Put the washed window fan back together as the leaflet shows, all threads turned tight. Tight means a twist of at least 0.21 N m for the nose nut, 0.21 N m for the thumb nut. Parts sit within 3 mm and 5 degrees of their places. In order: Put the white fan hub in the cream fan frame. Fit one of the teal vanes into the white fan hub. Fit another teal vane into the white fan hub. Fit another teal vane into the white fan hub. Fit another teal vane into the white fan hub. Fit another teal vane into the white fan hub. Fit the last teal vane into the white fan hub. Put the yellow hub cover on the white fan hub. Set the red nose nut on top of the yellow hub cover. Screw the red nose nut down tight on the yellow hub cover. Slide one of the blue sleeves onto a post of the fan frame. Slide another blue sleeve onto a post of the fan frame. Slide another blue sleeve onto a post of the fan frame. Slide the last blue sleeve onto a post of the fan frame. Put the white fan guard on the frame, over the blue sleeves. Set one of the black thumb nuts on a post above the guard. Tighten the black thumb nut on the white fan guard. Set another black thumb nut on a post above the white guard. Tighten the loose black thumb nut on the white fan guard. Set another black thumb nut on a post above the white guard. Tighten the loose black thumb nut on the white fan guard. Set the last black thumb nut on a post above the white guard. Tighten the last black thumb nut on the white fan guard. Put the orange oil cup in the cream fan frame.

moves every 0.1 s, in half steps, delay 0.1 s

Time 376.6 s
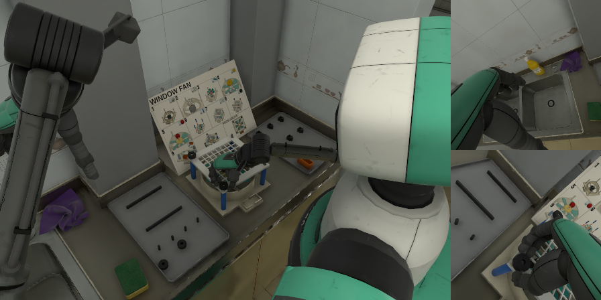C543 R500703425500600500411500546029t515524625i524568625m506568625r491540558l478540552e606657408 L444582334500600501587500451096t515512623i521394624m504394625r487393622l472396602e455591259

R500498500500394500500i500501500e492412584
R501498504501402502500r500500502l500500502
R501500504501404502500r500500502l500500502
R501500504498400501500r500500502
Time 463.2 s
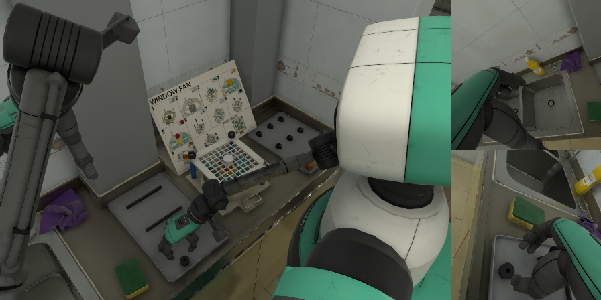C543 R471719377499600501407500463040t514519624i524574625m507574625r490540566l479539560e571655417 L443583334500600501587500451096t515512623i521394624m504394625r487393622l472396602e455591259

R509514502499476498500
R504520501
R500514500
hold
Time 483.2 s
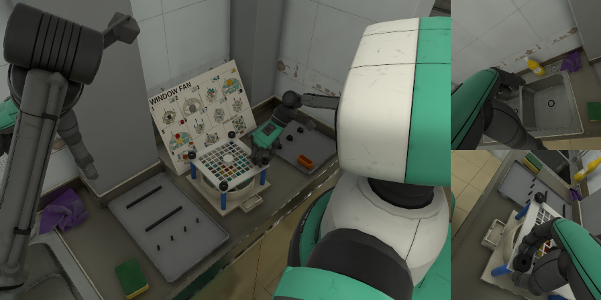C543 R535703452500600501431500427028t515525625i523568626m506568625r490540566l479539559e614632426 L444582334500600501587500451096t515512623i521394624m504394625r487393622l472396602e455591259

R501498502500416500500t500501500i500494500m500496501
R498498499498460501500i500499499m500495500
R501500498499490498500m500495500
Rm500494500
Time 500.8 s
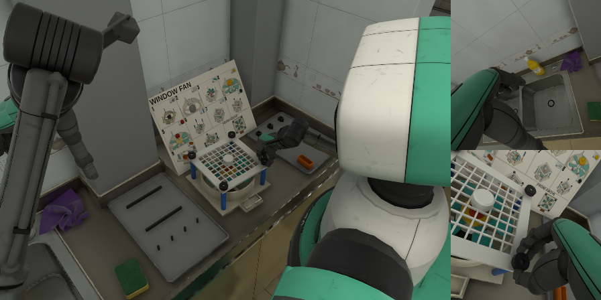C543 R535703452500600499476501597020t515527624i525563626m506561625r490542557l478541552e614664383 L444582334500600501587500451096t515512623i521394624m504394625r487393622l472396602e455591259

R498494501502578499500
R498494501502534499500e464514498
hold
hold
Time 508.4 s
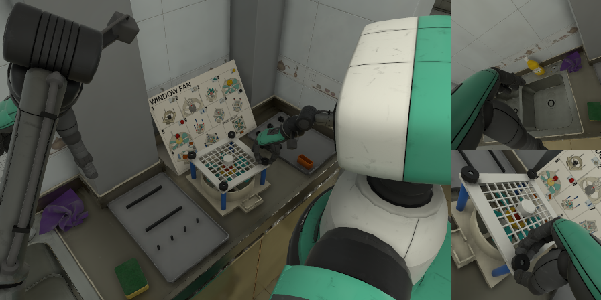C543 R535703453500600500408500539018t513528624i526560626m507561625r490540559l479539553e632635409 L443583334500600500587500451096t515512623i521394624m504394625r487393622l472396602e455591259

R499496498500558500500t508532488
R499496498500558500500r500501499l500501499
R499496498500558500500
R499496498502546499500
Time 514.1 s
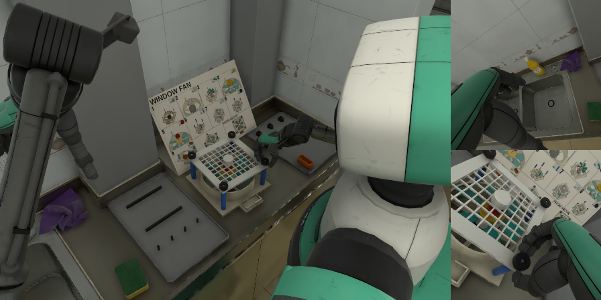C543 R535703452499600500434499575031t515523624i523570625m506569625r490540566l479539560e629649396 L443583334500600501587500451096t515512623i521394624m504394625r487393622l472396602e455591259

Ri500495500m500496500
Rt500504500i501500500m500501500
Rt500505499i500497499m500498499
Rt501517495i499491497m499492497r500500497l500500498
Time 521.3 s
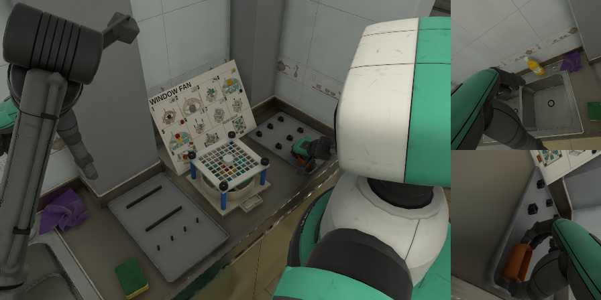C543 R577728477535589529437500577058t515510624i524583625m506583625r490540566l478539560e631648391 L443583334500600501587500451096t515512623i521394624m504394625r487393622l472396602e455591259

Rt500502500i500499500m500499500
Rt500507500i499499500m500499500r500500499l501501499
Rt501512500i499498500m500499500r500500497l501501497
Rm500497500
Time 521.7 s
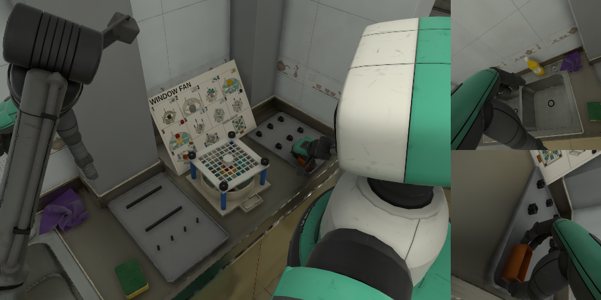C543 R577728477535589529437500577056t515511625i523582625m506582625r490540565l479539558e631648391 L443583334500600501587500451096t515512623i521394624m504394625r487393622l472396602e455591259

Ri500495500m500495499r500500497l501500497
Rt500508499r500500497l501500498
Rl500500498
R500496500r500500497l500500498
R500484500
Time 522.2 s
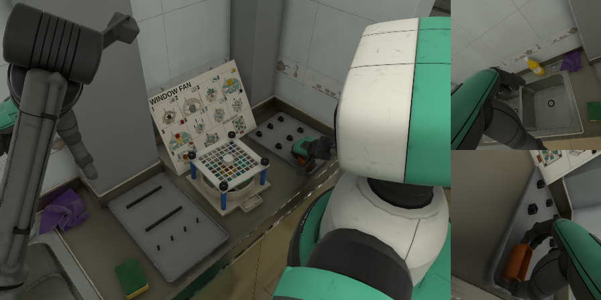C543 R577728477535589529437500577056t515511624i524582626m506582625r490540561l479540555e631648391 L443583334500600501587500451096t515512623i521394624m504394625r487393622l472396602e455591259

R498470499500498500500r500501497l500501498
R493462490500484500500
R481458479500470500500
R468454462500464500500r500501498l500501498
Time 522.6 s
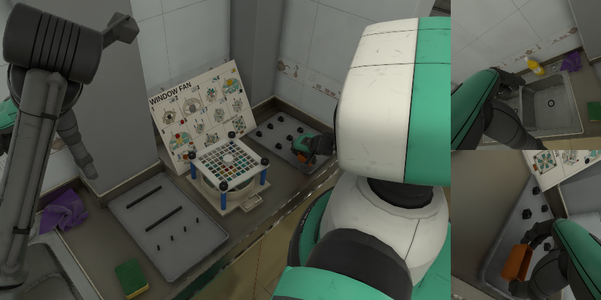C543 R575721475532589532429500570056t515511624i524582626m506582625r490541558l478541553e636642392 L443583334500600501587500451096t515512623i521394624m504394625r487393622l472396602e455591259

R454450451500462500500
R451452448500460500500e525456505
R456456451500462500500r499502499e520468496
R460456456500462500500e517474493
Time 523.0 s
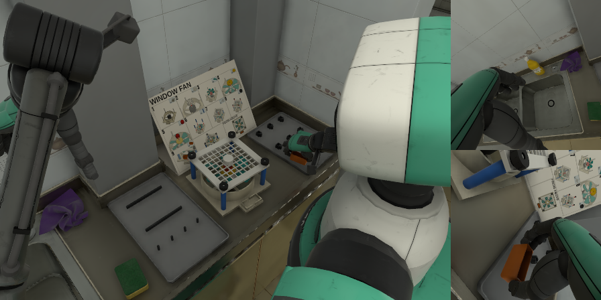C543 R565711465522589540412500547056t515511624i524582626m506582625r490542556l478542551e642633393 L443582334500600501587500451096t515512623i521394624m504394625r487393622l472396602e455591259

R460458456500462500500e514474498
R460456456500462500500e513472502
R457456454500462500500e510474505
R454454451498462501500e506482505
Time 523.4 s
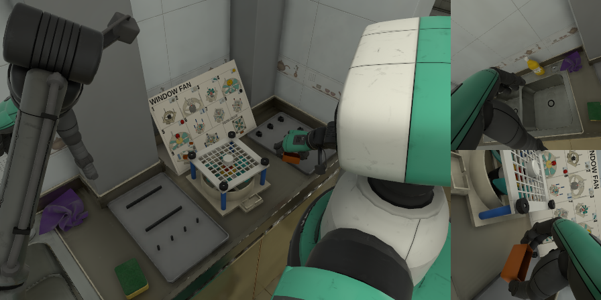C543 R557703457511589545403500524056t515511624i524582626m506582625r490543556l478542551e644629392 L444583334500600501587500451096t515512623i521394624m504394625r487393622l472396602e455591259

R451454448498462501500e503490503
R456466453500462500500e500492508
R461480460500462500500e498492515
R461498462500462500500e491502519
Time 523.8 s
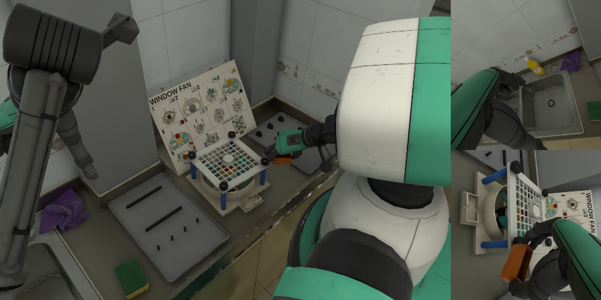C543 R546694446497589545400500493056t515511624i524582626m506582625r490543556l478542551e645626394 L443583334500600501587500451096t515512623i521394624m504394625r487393622l472396602e455591259

R458514458500462500500e487512521
R460526458500462500500e482516524
R461532460501462502500e480518525
R461544460500462500500e475526526
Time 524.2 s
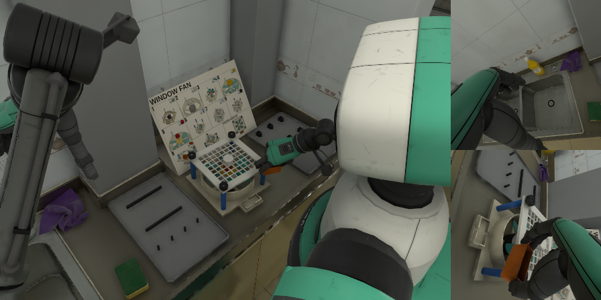C543 R537699437484589543406500465056t515511624i524582626m506582625r490543556l478542551e641629399 L443583334500600501587500451096t515512623i521394624m504394625r487393622l472396602e455591259

R458552456498462501500e467524537
R458552456498462501500
R464550463500464500500
R479546479500478500500
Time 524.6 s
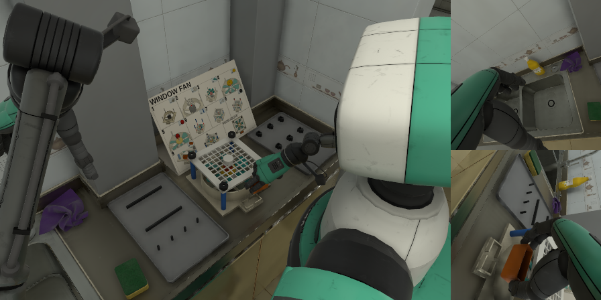C543 R529708429475589538417500444056t515511624i524582626m506582625r490543556l478542551e636632406 L444582334500600501587500451096t515512623i521394624m504394625r487393622l472396602e455591259

R490540495
R495534504
R492530509
R489526514
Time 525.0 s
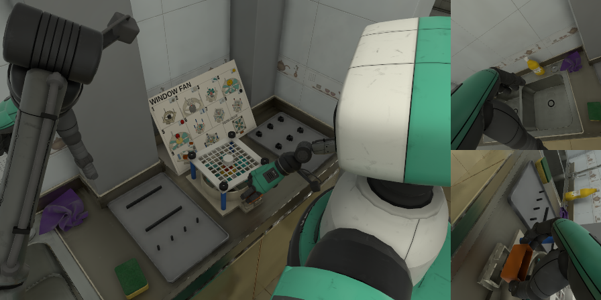C543 R526718428472589536421500438056t515511624i524582626m506582625r490543556l478542551e629635412 L444582334500600501587500451096t515512623i521394624m504394625r487393622l472396602e455591259

R489522514
R492512509
R497504503
hold
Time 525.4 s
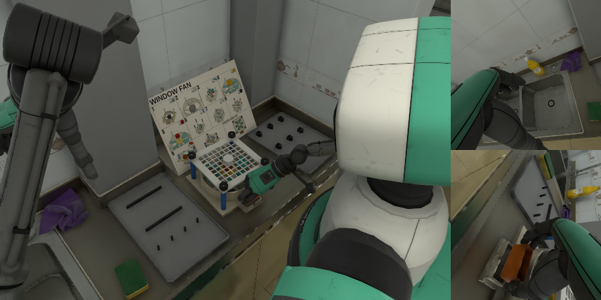C543 R524721430472589536421500438056t515511624i524582626m506582625r490543556l478542551e627637412 L443583334500600501587500451096t515512623i521394624m504394625r487393622l472396602e455591259

hold
R502502501498496499500
R503506503496494499500
R503508503496496499500
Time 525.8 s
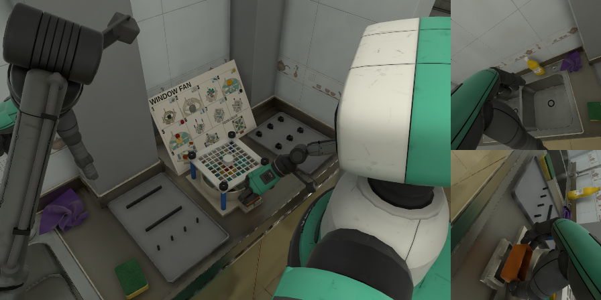C543 R524722430472590534423499437056t515511624i524582626m506582625r490543556l478542551e626637414 L444582334500600501587500451096t515512623i521394624m504394625r487393622l472396602e455591259

R502510499
R500512500
R500510500
R500506500
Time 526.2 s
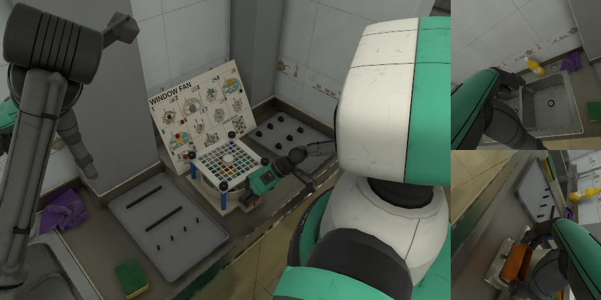C543 R524724431472590533423499436056t515511624i524582626m506582625r490543556l478542551e626638413 L443583334500600501587500451096t515512623i521394624m504394625r487393622l472396602e455591259

hold
R500500500
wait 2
R500506500
R500510500t501507500i500497500m500497500
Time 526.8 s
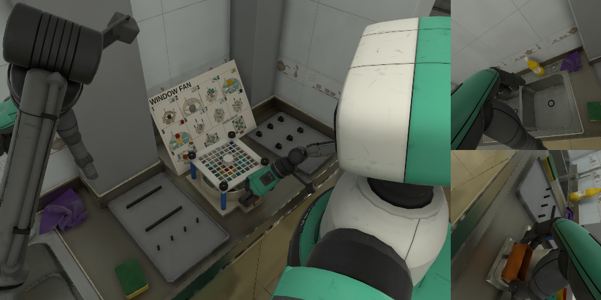C543 R525724430472590533423499436056t515511624i524582626m506582625r490543556l478542551e625639413 L443583334500600501587500451096t515512623i521394624m504394625r487393622l472396602e455591259

R500508500t500502500i500499500m500499500
Rt500499500i500501500m500501500
Rt500499500i500501500m500501500
Rt500498500i500502500m500502500
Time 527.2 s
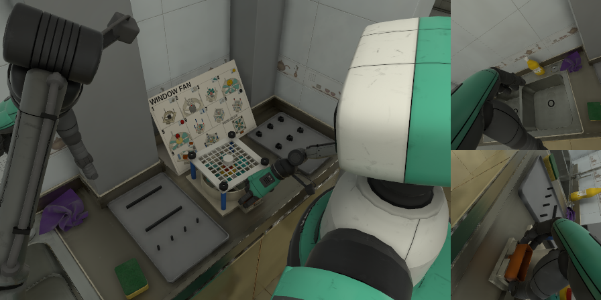C543 R525726430472590533423499436058t515509624i524583626m506583625r490543556l478542551e625640413 L443583334500600501587500451096t515512623i521394624m504394625r487393622l472396602e455591259

Rt500498500i500503500m500503500
Rt500498500
Rr500499502l500499501
Rr500498506l501498505
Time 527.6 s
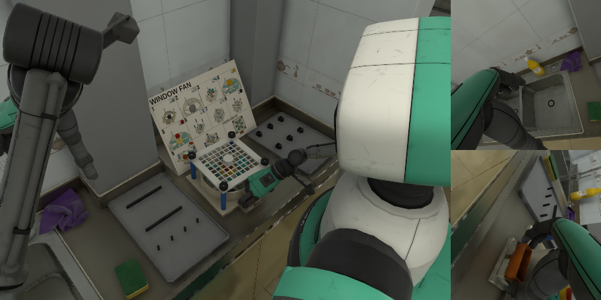C543 R525726430472590533423499436063t515507624i524586626m506586625r490543556l478541551e625640413 L443583334500600501587500451096t515512623i521394624m504394625r487393622l472396602e455591259

Rr500499505l500499504
Rr500499503l500499503
Rr501498504l501498503
Rl501499503
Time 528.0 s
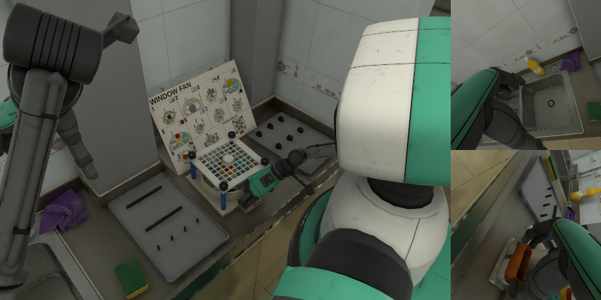C543 R525726430472590533423499436063t515507624i524586626m506586625r490540562l478539556e625640413 L443583334500600501587500451096t515512623i521394624m504394625r487393622l472396602e455591259

R500496500r500499503
R500480500l500500501
R501460498t500497500i500503500m500503500r500501501l500500501
R511438486t500492500i500509500m500509500r500501501l500500501
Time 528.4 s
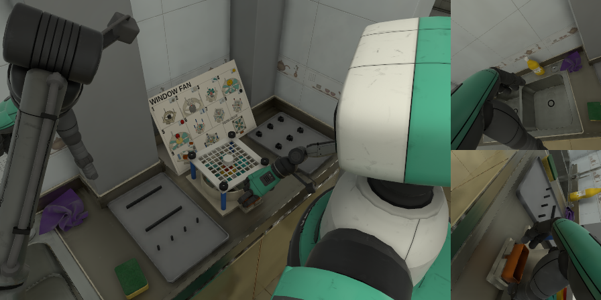C543 R525722430472590533423499436065t515507624i524586626m506587625r490539565l478538558e626637414 L443583334500600501587500451096t515512623i521394624m504394625r487393622l472396602e455591259

R520420475t500490500i500510500m500510500r500501501
R522410470e543450485
R519404473e548486450
R518402478e546518424
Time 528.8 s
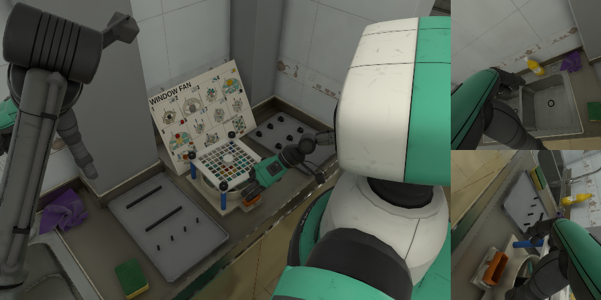C543 R528706426472590533423499436084t515497624i524596626m506596625r490540566l478539559e632628413 L443582334500600501587500451096t515512623i521394624m504394625r487393622l472396602e455591259

R518408484502500499500e535530421
R512442490e518522449
Re504512480
R499498502
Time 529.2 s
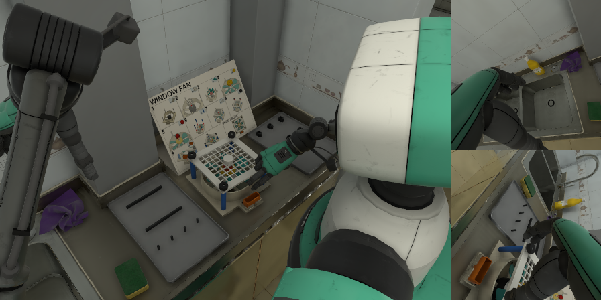C543 R531691422471590533423499436085t515496624i524596626m506596625r490540566l478539559e640632399 L444582334500600501587500451096t515512623i521394624m504394625r487393622l472396602e455591259

hold
hold
hold
hold
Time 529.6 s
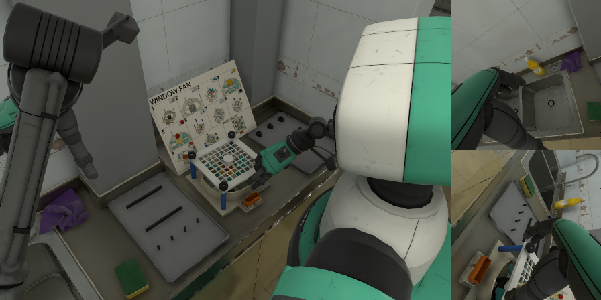C543 R531691423472590533423499436085t515496624i524596626m506596625r490540566l478539559e640632399 L443583334500600501587500451096t515512623i521394624m504394625r487393622l472396602e455591259

hold
hold
hold
hold
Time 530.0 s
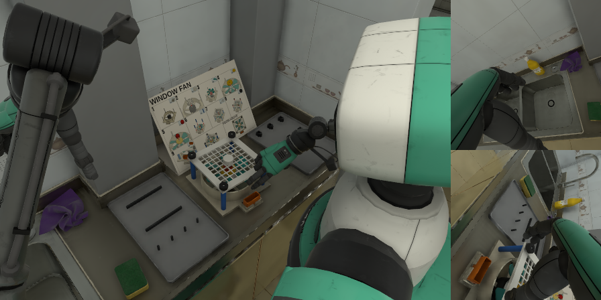C543 R531691423472590533423499436085t515496624i524596626m506596625r490540566l478539559e640632399 L443583334500600501587500451096t515512623i521394624m504394625r487393622l472396602e455591259

hold
hold
hold
hold
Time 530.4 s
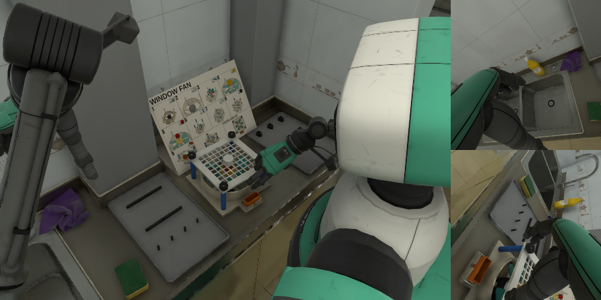C543 R531691422472590533423499436085t515496624i524596626m506596625r490540566l478539559e640632399 L443582334500600501587500451096t515512623i521394624m504394625r487393622l472396602e455591259

done
